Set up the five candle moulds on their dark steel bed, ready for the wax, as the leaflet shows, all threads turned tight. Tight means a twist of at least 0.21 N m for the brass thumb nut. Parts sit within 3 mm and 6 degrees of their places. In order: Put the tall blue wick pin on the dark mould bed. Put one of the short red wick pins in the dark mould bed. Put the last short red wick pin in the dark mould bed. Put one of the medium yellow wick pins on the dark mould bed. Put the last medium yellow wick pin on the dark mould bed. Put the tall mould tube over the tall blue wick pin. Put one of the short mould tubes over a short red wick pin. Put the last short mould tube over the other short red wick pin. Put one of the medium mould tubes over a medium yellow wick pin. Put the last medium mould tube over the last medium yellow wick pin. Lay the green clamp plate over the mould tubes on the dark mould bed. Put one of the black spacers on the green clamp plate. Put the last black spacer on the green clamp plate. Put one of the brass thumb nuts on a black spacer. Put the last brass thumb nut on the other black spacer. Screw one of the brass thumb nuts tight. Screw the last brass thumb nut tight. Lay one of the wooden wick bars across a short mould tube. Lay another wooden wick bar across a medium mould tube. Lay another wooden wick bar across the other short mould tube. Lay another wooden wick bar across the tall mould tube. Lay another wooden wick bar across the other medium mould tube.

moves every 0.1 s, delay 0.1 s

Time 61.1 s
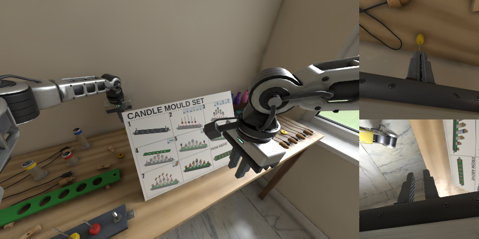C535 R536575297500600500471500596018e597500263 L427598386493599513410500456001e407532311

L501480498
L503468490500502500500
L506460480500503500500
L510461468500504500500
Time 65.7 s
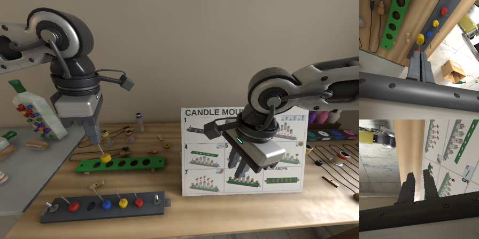C535 R536575297500600500471500596018e597500263 L448556307486599495532500405001e388518290

B500500554
B500500543
B500500531
B500500518
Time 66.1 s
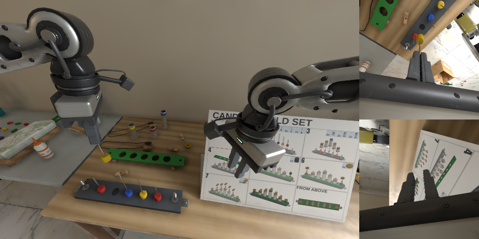C535 R536575297500600500471500596018e597500263 L448556307486599495532500405001e388518290

R501500500 L501500501
hold
hold
hold
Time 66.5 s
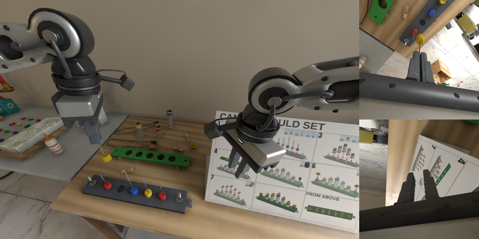C535 R536575297500600500471500596018e597500263 L448556307486599495532500405001e388518290

L500506500500498500500
L500514499500496500500
L499525498500492500500
L499535497500489500500
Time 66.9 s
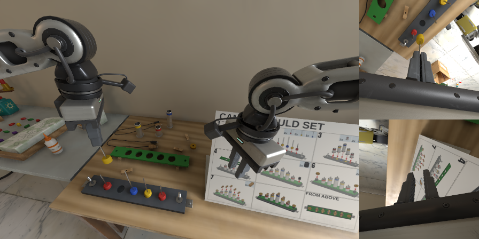C535 R536575297500600500471500596018e597500263 L448559307486599494535500406001e388519290

L500542497500487500500
L500544498501487499500
L499541498501490499500
L499535498500494500500
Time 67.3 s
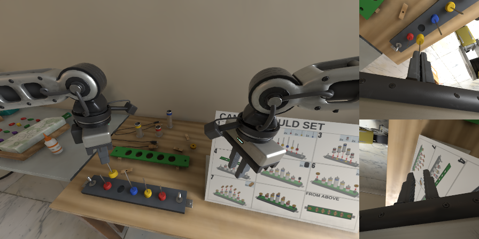C535 R536575297500600500471500596018e597500263 L448577306487599492552500415001e386525289

L500526499500497500500
L501517500
L500508500
L500502500
